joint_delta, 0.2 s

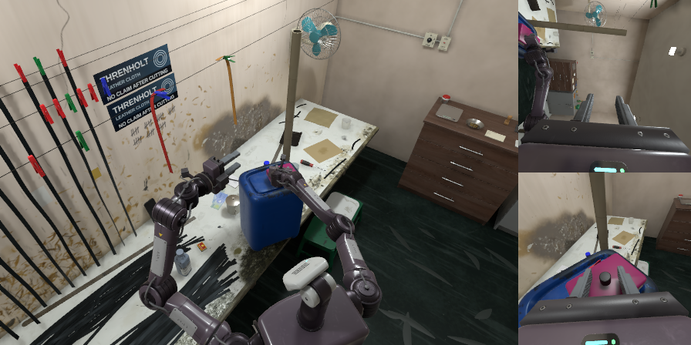R joints 83 21 -62 47 -37 -62 -81, 833 -290 553, 73 -47 -49, -54 -84 0, 46. L joints 103 36 -32 85 -65 12 7, 516 55 983, 45 -89 0, 0 0 100, 40. Torso joints 765. Base. Camera -261 302 1706, 67 -28 -69, -38 -92 1

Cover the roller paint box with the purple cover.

R510503525517467477506500 B500500500
